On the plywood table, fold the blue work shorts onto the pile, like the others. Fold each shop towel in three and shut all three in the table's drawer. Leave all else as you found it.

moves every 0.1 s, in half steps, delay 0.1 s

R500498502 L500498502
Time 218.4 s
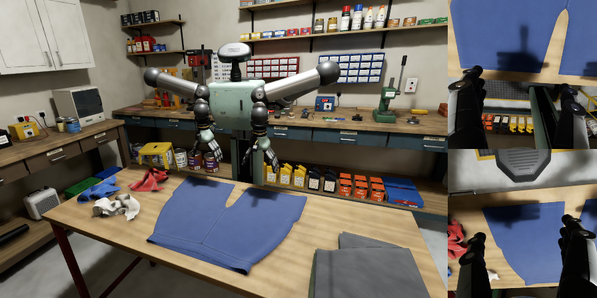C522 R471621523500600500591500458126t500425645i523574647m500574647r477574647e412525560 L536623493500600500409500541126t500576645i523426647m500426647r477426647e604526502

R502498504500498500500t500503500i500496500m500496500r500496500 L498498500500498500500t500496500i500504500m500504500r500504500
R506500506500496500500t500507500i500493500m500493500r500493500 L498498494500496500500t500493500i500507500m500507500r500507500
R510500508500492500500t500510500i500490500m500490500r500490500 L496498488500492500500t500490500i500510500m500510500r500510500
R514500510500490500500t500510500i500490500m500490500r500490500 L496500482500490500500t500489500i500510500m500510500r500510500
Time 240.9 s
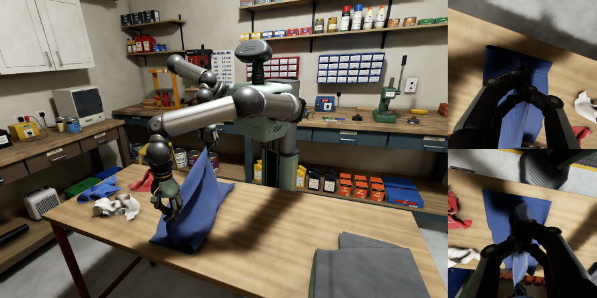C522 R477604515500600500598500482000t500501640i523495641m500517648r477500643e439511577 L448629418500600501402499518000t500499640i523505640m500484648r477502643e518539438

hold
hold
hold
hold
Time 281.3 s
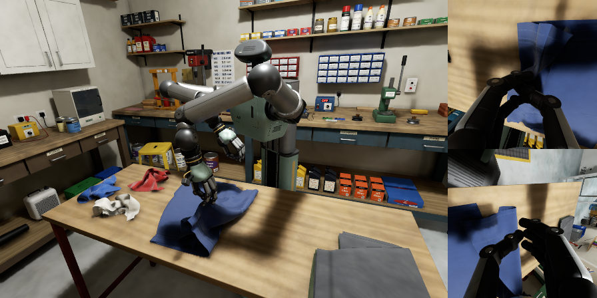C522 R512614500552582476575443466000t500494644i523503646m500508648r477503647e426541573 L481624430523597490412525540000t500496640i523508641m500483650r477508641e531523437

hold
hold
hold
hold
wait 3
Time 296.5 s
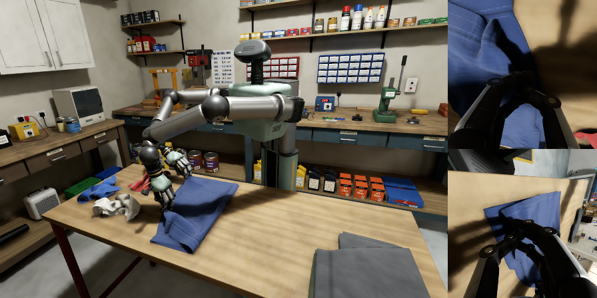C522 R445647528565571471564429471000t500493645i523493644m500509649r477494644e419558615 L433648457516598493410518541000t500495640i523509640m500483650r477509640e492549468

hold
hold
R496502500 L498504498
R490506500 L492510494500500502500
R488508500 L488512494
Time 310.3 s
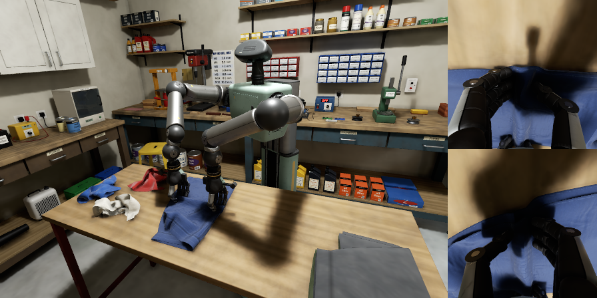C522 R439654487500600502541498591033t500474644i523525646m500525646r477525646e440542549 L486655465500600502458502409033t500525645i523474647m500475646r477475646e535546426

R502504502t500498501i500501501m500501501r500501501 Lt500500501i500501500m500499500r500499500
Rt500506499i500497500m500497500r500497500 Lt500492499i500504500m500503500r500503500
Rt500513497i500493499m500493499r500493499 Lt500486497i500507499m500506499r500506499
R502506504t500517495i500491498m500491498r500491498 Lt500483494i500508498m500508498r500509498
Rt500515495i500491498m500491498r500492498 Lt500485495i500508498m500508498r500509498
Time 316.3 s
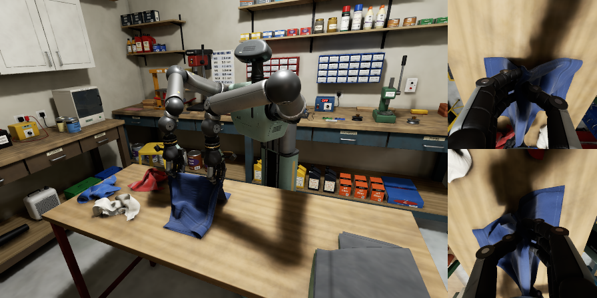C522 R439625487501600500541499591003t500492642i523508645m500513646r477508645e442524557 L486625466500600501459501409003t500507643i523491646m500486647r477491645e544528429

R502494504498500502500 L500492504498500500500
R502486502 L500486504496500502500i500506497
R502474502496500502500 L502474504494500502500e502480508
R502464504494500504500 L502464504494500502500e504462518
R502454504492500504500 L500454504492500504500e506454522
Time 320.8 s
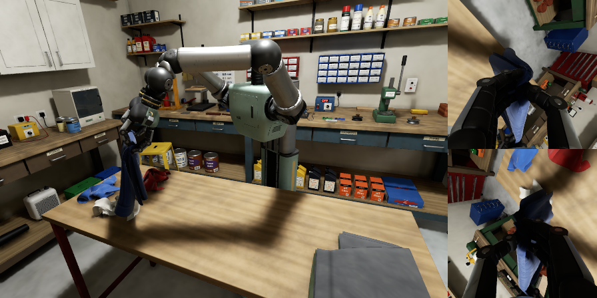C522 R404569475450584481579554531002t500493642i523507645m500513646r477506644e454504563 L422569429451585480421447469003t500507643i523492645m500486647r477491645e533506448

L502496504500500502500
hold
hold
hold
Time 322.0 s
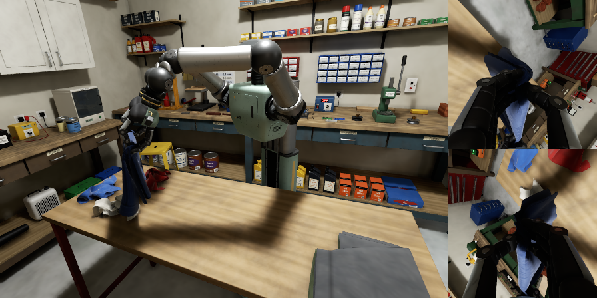C522 R404569475450584481579554530002t500493642i523507645m500513646r477506644e454504562 L422569429450585480421447469003t500507643i523492645m500486647r477491645e534507447

hold
hold
hold
hold
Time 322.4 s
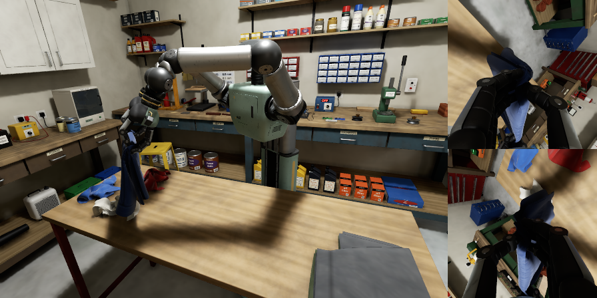C522 R404569475450584481579554530002t500493642i523507645m500513646r477506644e454504562 L422569429450585480421447469003t500507643i523492645m500486647r477491645e534507447

hold
hold
hold
hold
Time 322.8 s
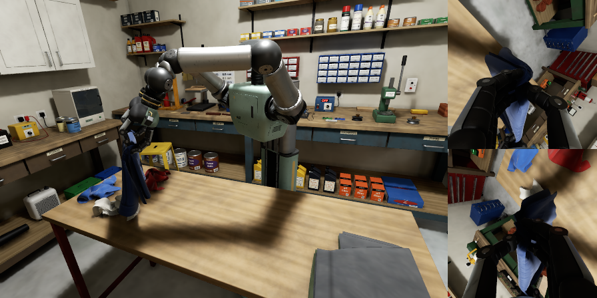C522 R404569475450584481579554530002t500493642i523507645m500513646r477506644e454504562 L422569429450585480421447469003t500507643i523492645m500486647r477491645e534507447

hold
hold
hold
hold
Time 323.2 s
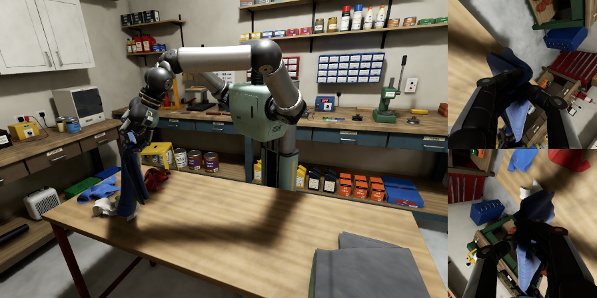C522 R404569475450584481579554530002t500493642i523507645m500513646r477506644e454504562 L422569429450585480421447469003t500507643i523492645m500486647r477491645e534507447

hold
B497502499
B492506497
B486511494
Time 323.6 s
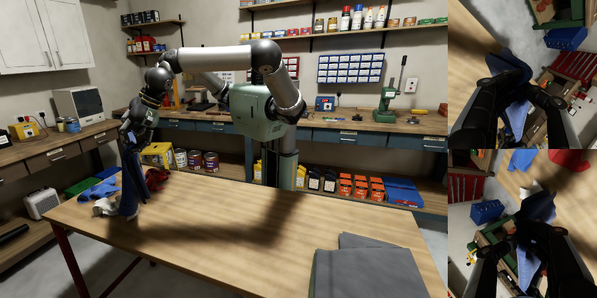C522 R404569475450584481579554530002t500493642i523507645m500513646r477506644e454504563 L422569429451585480421447469003t500507643i523492645m500486647r477491645e534507448

B480515492
L510494502 B475519490
B470523489
Rr500497499 B465528487
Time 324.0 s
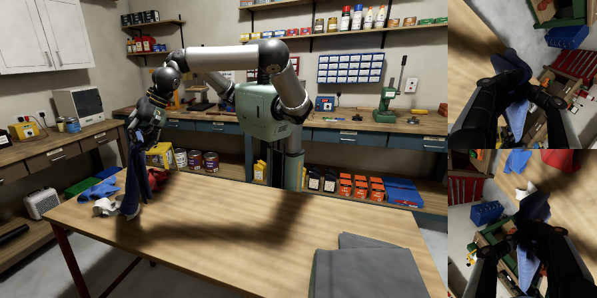C522 R412569478450584482579554529002t500493642i523507645m500513646r477506644e464504564 L429569432450585482420447471003t500507643i523492645m500486647r477491645e542506447

B461531484
B457534482
B453536482
R506496502 B451538481
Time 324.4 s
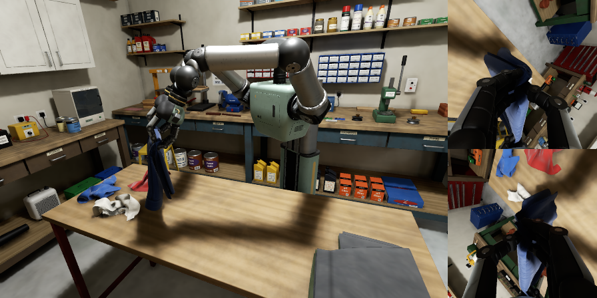C522 R430569483449584484581554525002t500493642i523507645m500513646r477506644e485504566 L444569436449585484419447475003t500507643i523492645m500486647r477491645e557506446

B448541479
B446543478
B444544478
B444545478
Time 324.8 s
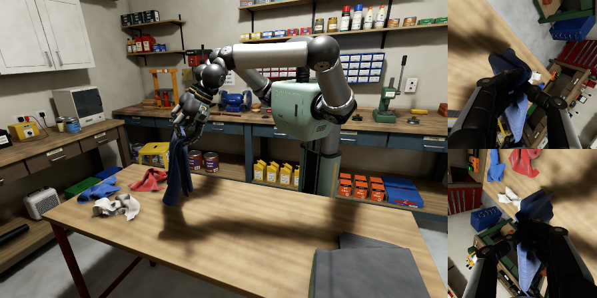C522 R453569488448584487582554520002t500493642i523507645m500513646r477506644e514504568 L465569440448585487418447480003t500506643i523492645m500486647r477491645e578507443

B443545477
Lr500505498 B443545477
B444544478
B445543479
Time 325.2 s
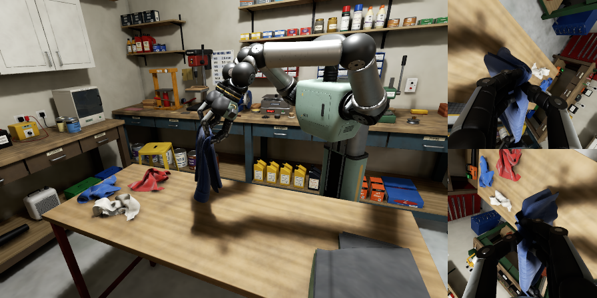C522 R480569491447584491583554514002t500493642i523507645m500513646r477506644e546504567 L488569443448585491417447486003t500506643i523492645m500486647r477491645e601507438

B448541479
B450540480
B453538481
B456535482
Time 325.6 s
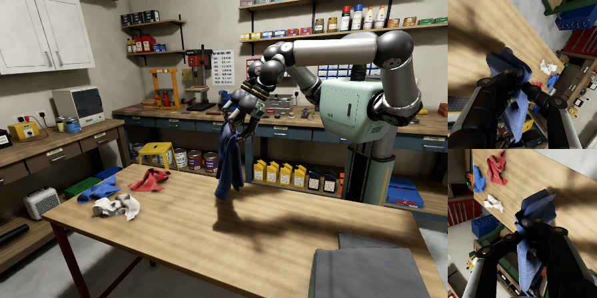C522 R505569493447584494584554509002t500493642i523507645m500513646r477506644e575504564 L510569444447585494416447491003t500506643i523492645m500486647r477492645e622507433

B459531484
B464527486
B469524488
B474521489
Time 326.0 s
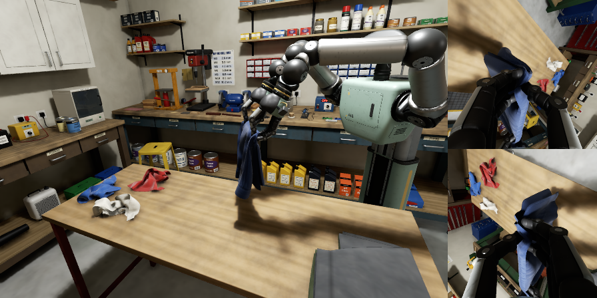C522 R524569493446584497584554505002t500493642i523507645m500513646r477506644e597504561 L527569444447585497416447495003t500506643i523492645m500486647r477492645e638507427

B479516492
B484512494
B490508496
hold
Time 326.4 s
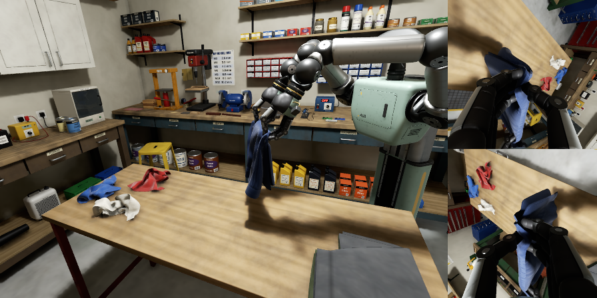C522 R534569493446584498584554503002t500493642i523507645m500513646r477506644e609504559 L536569443447585498415447497003t500506643i523492645m500486647r477492645e646507424

B497503498
B493509496
B488517492
B483525489
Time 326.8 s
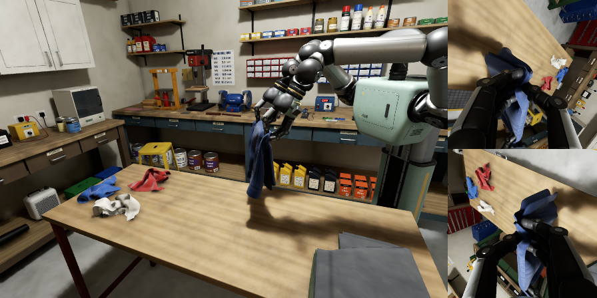C522 R535570494447585499585553502002t500493642i523507645m500513646r477506644e612504558 L536570444447585498415447498003t500506643i523492645m500486647r477492645e648507423

B478532486
B474538483
B471543481
B467548478
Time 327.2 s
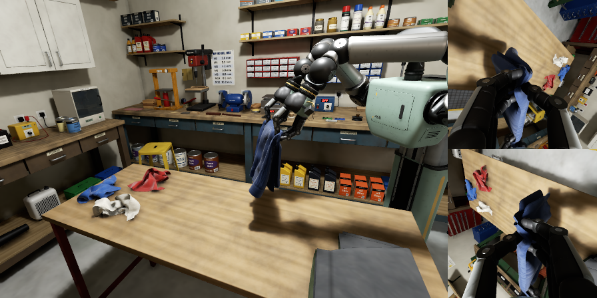C522 R547569489446584501584554498002t500493642i523507645m500513646r477506644e625504551 L546568440447585501416447502003t500506643i523493645m500486647r477492645e656506414

B465551476
B463555475
B461557474
B461558473
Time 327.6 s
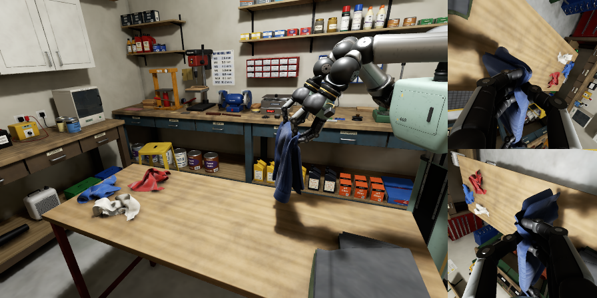C522 R564569483447584505584554492002t500493642i523507645m500513646r477506644e647504539 L559569433447585504416447508003t500506643i523493645m500486647r477492645e667507400

B461559474
B462558474
B463555475
B464552476
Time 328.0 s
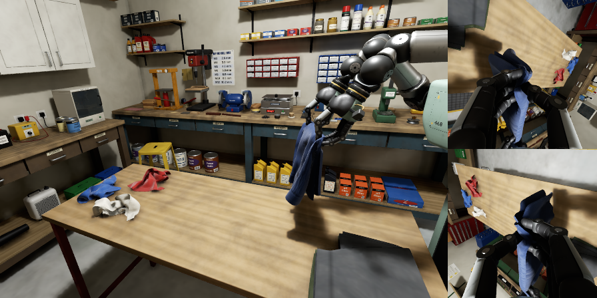C522 R583569472447584509583554486002t500493642i523507645m500513646r477506644e670504522 L575569424447585509417447514003t500506643i523493645m500486647r477492645e679507383

B467548478
B469545480
B473539482
B478532485
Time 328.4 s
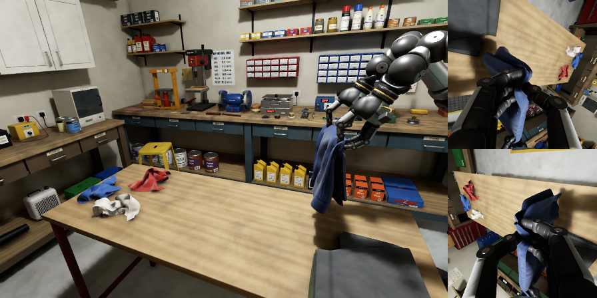C522 R599569463448584513582554480002t500493642i523507645m500513646r477506644e689504507 L587569415448585512418447520003t500506643i523493645m500486647r477492645e689507367

B482526488
B487519491
B492512494
B497505498
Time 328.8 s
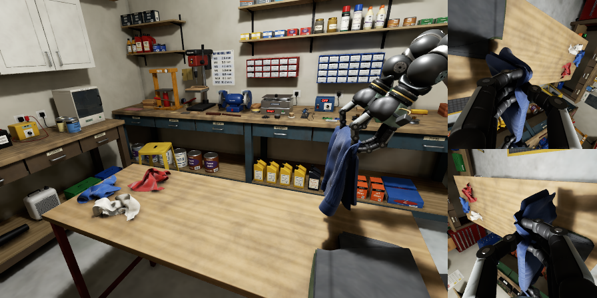C522 R607569457448584515581554477002t500493642i523507645m500513646r477506644e699504498 L594569410449585514419447523003t500506643i523493645m500486647r477492645e693507358

hold
hold
hold
hold
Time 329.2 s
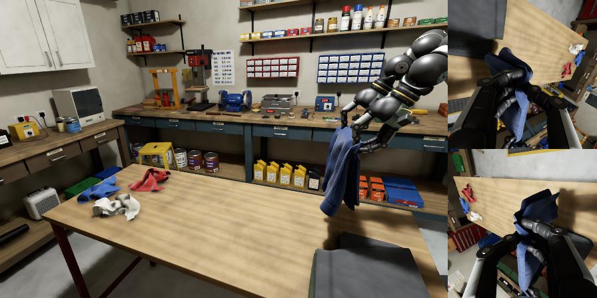C522 R607569457449584515581554477002t500493642i523507645m500513646r477506644e699504497 L594569410449585514419447523003t500506643i523493645m500486647r477492645e694507357

hold
hold
R502498504
hold
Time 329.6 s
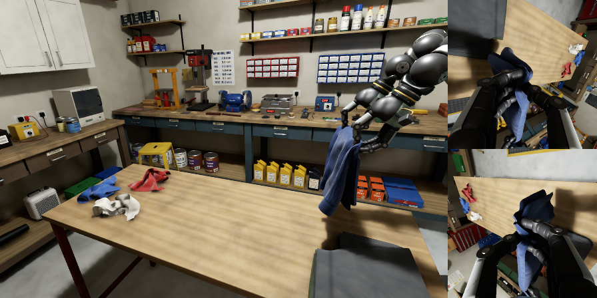C522 R608569457448584515581554477002t500493642i523507645m500513646r477506644e700504497 L594569409449585514419447523003t500506643i523493645m500486647r477492645e694507357

hold
R504498502
L504498502
hold
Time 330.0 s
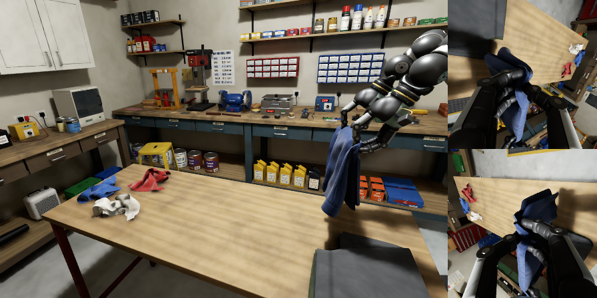C522 R608569457448584515581554477002t500493642i523507645m500513646r477506644e700504497 L594569410449585514419447523003t500506643i523493645m500486647r477492645e694507357

hold
hold
hold
hold
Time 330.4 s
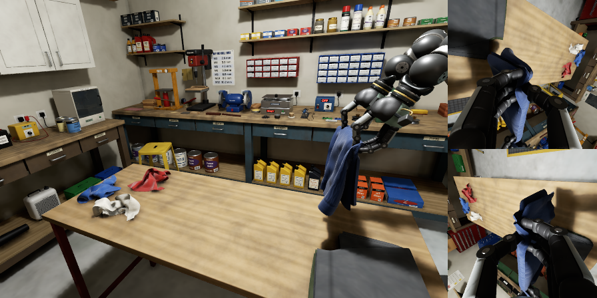C522 R608569457448584515581554477002t500493642i523507645m500513646r477506644e700504497 L594569410449585514419447523003t500506643i523493645m500486647r477492645e694507357

hold
hold
hold
hold
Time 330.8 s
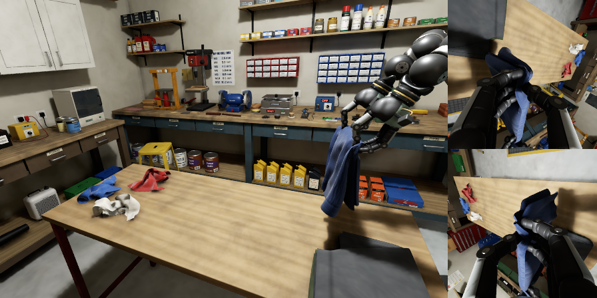C522 R608569457448584515581554477002t500493642i523507645m500513646r477506644e700504497 L594569410449585514419447523003t500506643i523493645m500486647r477492645e694507357

hold
hold
hold
hold
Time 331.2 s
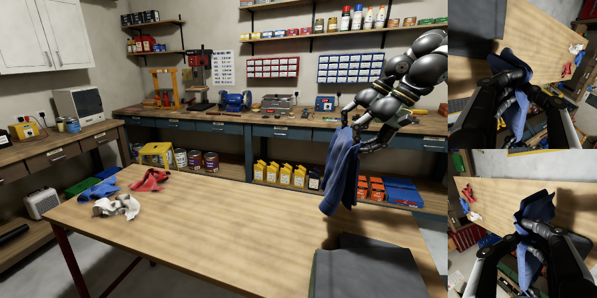C522 R608569457448584515581554477002t500493642i523507645m500513646r477506644e700504497 L594569410449585514419447523003t500506643i523493645m500486647r477492645e694507357

hold
hold
hold
hold
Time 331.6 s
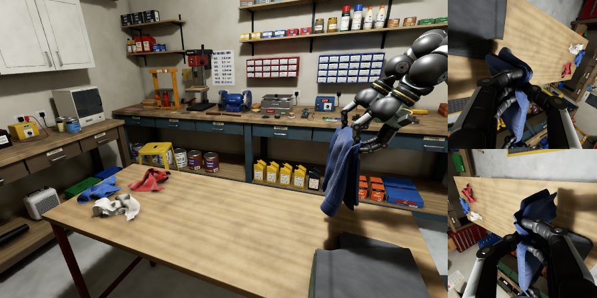C522 R608569457448584515581554477002t500493642i523507645m500513646r477506644e700504497 L594569410449585514419447523003t500506643i523493645m500486647r477492645e694507357

B500501500
B502508498
B504518495
B506529492
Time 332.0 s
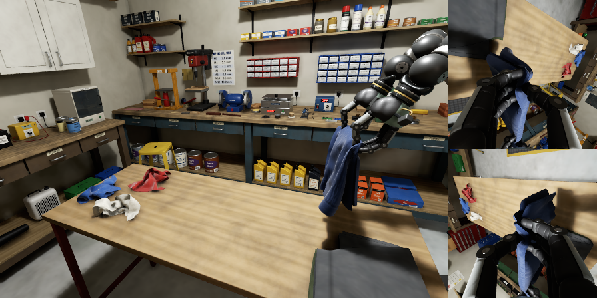C522 R608569457448584515581554477002t500493642i523507645m500513646r477506644e699504496 L594569410449585514419447523003t500506643i523493645m500486647r477492645e693507356

B508539490
B510547489
B511554487
B512559485
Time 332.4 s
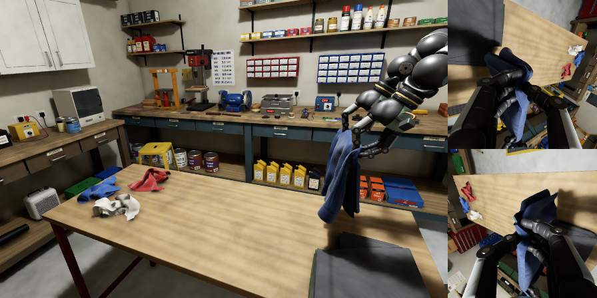C522 R604569446449584516580554474002t500494642i523507645m500513646r477506644e697504482 L589569399449585516419447526003t500506643i523493645m500486647r477492645e687507343

B513562484
B514563484
B514564484
B513562484
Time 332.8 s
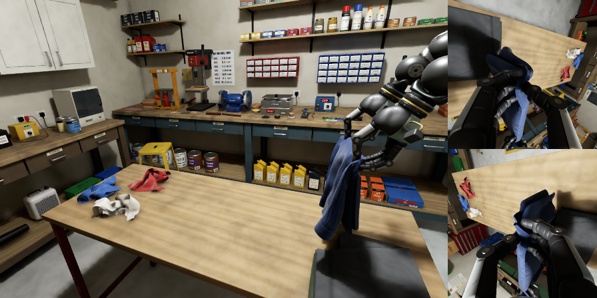C522 R597569428450584519579554471002t500494642i523507645m500513646r477506644e691504461 L580569382450585518421447529003t500506643i523493645m500486647r477492645e675507322

B512559485
B512553486
B510546488
B507536491
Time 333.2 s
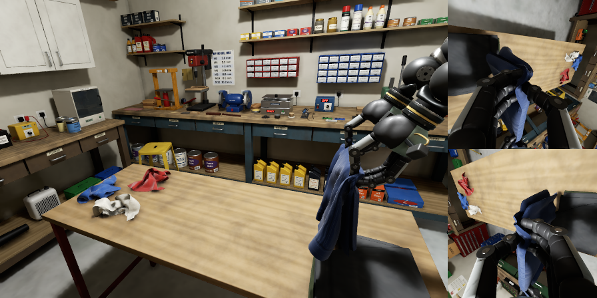C522 R589569411451584521578554467002t500494642i523507645m500513646r477506644e685504440 L570569365451585521422447533003t500506643i523493645m500486647r477492645e662507301

B505527493
B504517495
B502507498
hold
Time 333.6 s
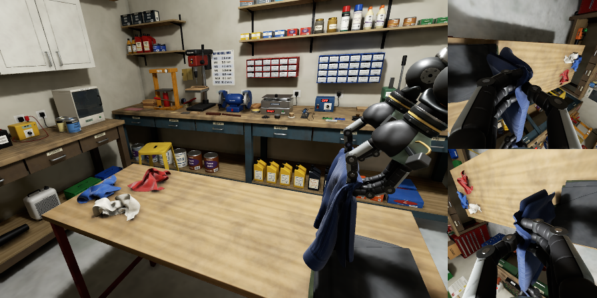C522 R585569403451584522577554465002t500494642i523507645m500513646r477506644e682504430 L565569358451585522423447535003t500506643i523493645m500486647r477492645e656506292

hold
hold
hold
hold
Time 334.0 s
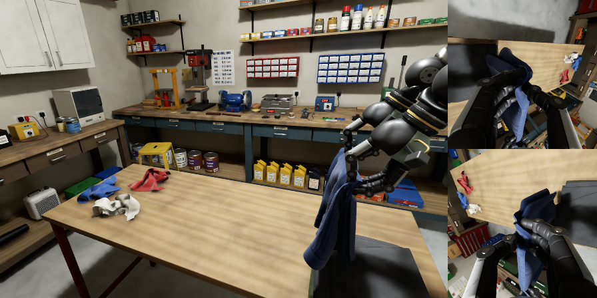C522 R585569404451584522577554465002t500494642i523507645m500513646r477506644e682504429 L565569359451585521423447535003t500506643i523493645m500486647r477492645e656507292

hold
hold
hold
hold
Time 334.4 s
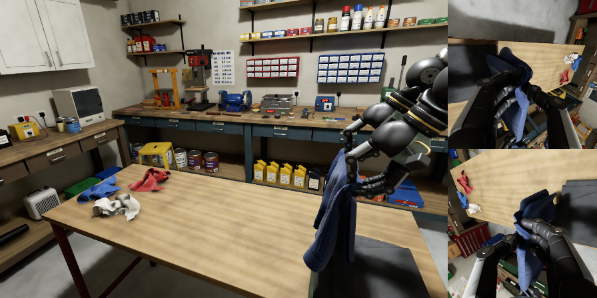C522 R585569403451584522577554465002t500494642i523507645m500513646r477506644e681504429 L564569358451585522423447535003t500506643i523493645m500486647r477492645e656507291

hold
hold
hold
hold
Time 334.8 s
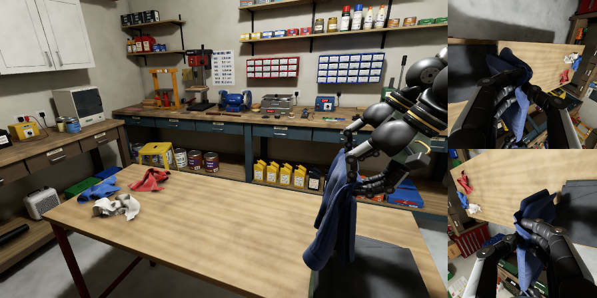C522 R585569403451584522577554465002t500494642i523507645m500513646r477506644e681504429 L565569358451585522423447535003t500506643i523493645m500486647r477492645e656507291

hold
hold
hold
hold
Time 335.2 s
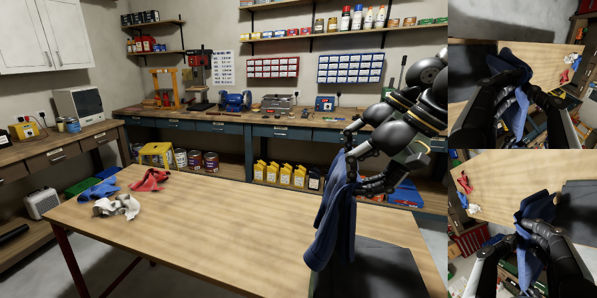C522 R585569403451584522577554465002t500494642i523507645m500513646r477506644e681504429 L565569358451585522423447535003t500506643i523493645m500486647r477492645e656507291

hold
R500502504 L500502504
R496508506 L498506506
R492514512500498502500 L494512510500498502500
R488518516 L490516514502498504500
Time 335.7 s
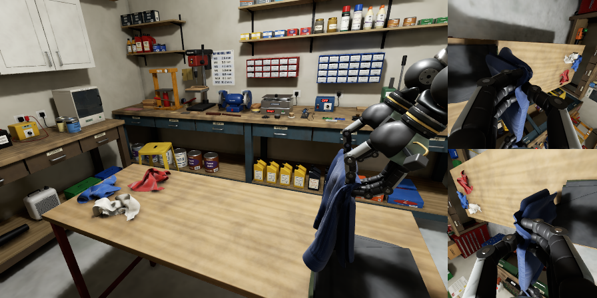C522 R584570404451584522577554465002t500494642i523507645m500513646r477506644e681505429 L564570359451585522423447535003t500506643i523493645m500486647r477492645e655507292

R484520520502498504500i500496498 L488522520
R482522520 L486524520502498504500
R482526520500498504500 L486524520
R484526518500498504500 L488526518502498504500
